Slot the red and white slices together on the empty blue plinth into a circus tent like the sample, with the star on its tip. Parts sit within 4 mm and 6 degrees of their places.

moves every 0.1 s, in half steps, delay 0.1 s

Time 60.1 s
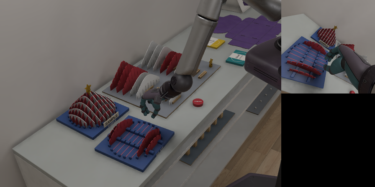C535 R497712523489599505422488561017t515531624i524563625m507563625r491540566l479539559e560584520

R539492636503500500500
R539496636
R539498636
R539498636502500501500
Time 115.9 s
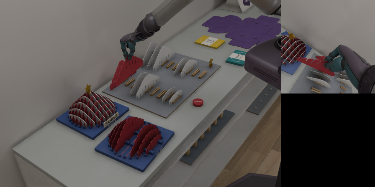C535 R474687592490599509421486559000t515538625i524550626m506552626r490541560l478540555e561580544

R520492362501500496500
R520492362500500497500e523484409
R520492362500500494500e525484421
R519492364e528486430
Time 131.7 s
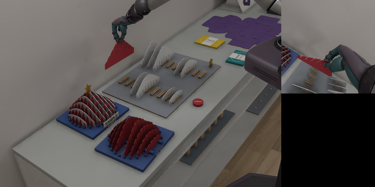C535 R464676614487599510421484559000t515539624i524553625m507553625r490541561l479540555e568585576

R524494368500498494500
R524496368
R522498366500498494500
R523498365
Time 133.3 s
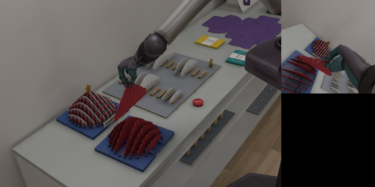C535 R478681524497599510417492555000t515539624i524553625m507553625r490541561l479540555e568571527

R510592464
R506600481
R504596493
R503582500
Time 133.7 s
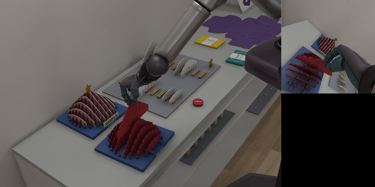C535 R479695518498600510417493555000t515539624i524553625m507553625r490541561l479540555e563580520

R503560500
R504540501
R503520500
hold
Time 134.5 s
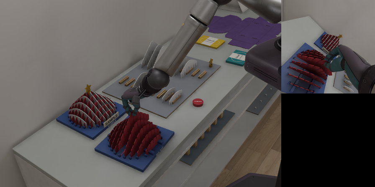C535 R479708518497600509416493555000t515539624i524553625m507553625r490541561l479540555e558589516

R502498501
hold
hold
hold
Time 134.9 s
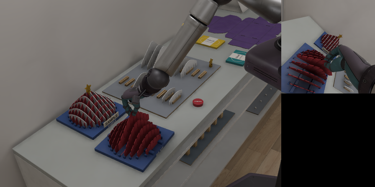C535 R479708518497600509416493555000t515539624i524553625m507553625r490541561l479540555e558589516

hold
hold
hold
R504504501501498498500
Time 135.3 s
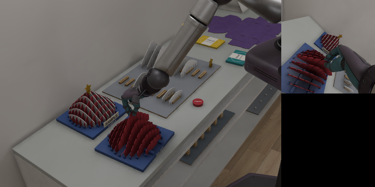C535 R479708518497600509416493555000t515539624i524553625m507553625r490541561l479540555e558589516

R503510500504496498500
R503512500
R503510500
R503510500
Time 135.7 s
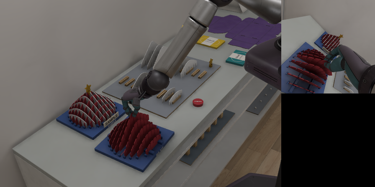C535 R479710518498599511416493553000t515539624i524553625m507553625r490541561l479540555e558590515

R503512497
R501514496
R500514494
R498510493501500498500
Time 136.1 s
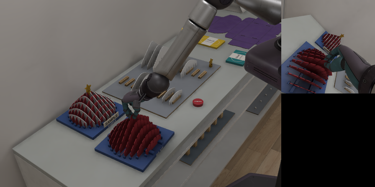C535 R479712518498599511415493553000t515539624i524553625m507553625r490541561l479540555e557592514

R497506492
R497500492
R498500496
R501502498496500502500
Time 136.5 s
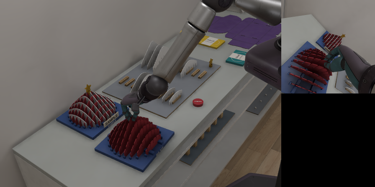C535 R478714516499599512415493553000t515539624i524553625m507553625r490541561l479540555e556594514

R505506504495500503500
R508508509493500505500e496502507
R509508511495500503500e496502507
hold
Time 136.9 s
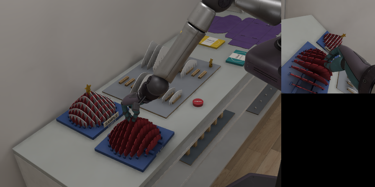C535 R478715517497600509416493553000t515539624i524553625m507553625r490541561l479540555e556594514

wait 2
Rt501504499i500499500
Rt500501500m500499500
R502498501499500502500t500499500i500501500m500501500
Rt500497500i500503500m500503500
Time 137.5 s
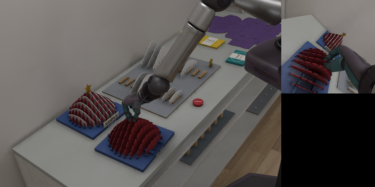C535 R479715518497600508416493553000t516539625i524553626m507553625r490541561l479540555e556594515

Rt500495500i500506500m500506500
Rt500492500i500508500m500509500r500500502l500500502
Rt500495500
Rr500500502
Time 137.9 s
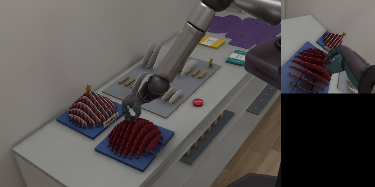C535 R478715518497600507416493553013t515532625i524560625m507561625r490541562l479540556e556594515

Rm500501500r500500502l500500502
Rr500500502
hold
Rr500499501l500499501
Rr500499501
R503498500
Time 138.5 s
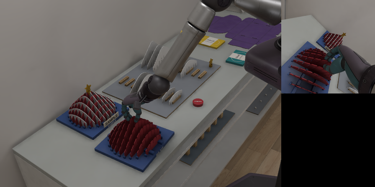C535 R478715518497600507416493553017t515531625i524562626m507563625r490541565l478540559e556594515

R503496500
R503486500
R504474501
R506454505
R511438512
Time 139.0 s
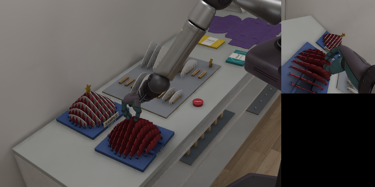C535 R478713518497600507416493553017t515531625i524562626m507563625r490540566l478539559e557593515

R522434527502502501500
R533444544503502500500
R551468567504502501500
R564490586504502501500
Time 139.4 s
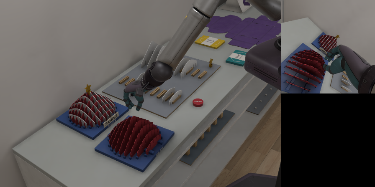C535 R482703523496600508416492554017t515531625i524562626m507563625r490540566l478539559e561584518

R573512599504504501500e515480497
R576526605504504501500e504494501
R578540606506504502500e492508512
R578546606506504502500
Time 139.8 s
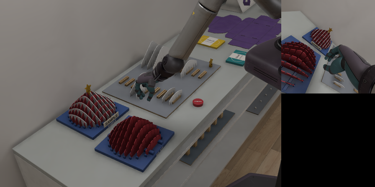C535 R494705540495599511417490555017t515531625i524562626m507563625r490540566l478539559e564579518

R579550607506504502500e473518572
R578548606504504501500e471518617
R576550605504504501500e475524650
R575548603506504502500e485532669
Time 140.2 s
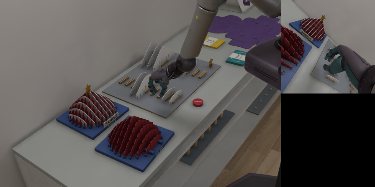C535 R507714558495599515419487557017t515531625i524562626m507563625r490540566l478539559e560581528

R575550601e497544673
R570548594505502504500e509550668
R560546580503502503500e518554652
R549540566503502503500e525552631
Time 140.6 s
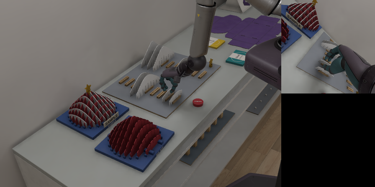C535 R519722576494598518420485558017t515531625i524562626m507563625r490540566l478539559e559588558

R533532544e522544595
R522524527e515534563
R511514512e507520529
Re502510513
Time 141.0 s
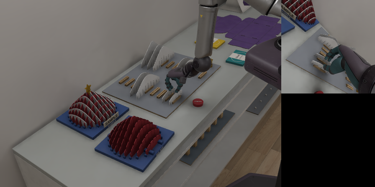C535 R524728584493598519420484558017t515531625i524562626m507563625r490540566l478539559e563595576

hold
hold
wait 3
R504508501e499514507
R505520504e502526520
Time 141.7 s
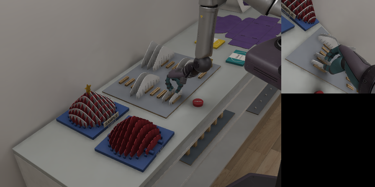C535 R525728584493598519420483558017t515531625i524562626m507563625r490540566l478539559e563597578

R505530504e501538527
R503532503e501540527
R503526500e499534517
R501520498e498526512
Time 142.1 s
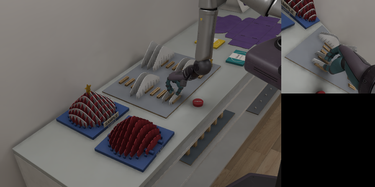C535 R525733585494598519420484558017t515531625i524562626m507563625r490540566l478539559e563602581

R504512498
hold
R503500500
Rt500506500i500494500m500495500
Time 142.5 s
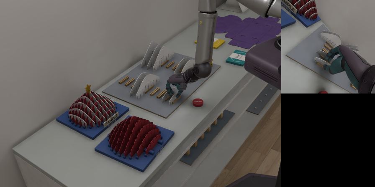C535 R525736584493598519420484558017t515531625i524562626m507563625r490540566l478539559e563605583

hold
Rt500506500i500494500m499495500
Rt500505500i500494500m499495500
Rt500505500i500494500m500495500
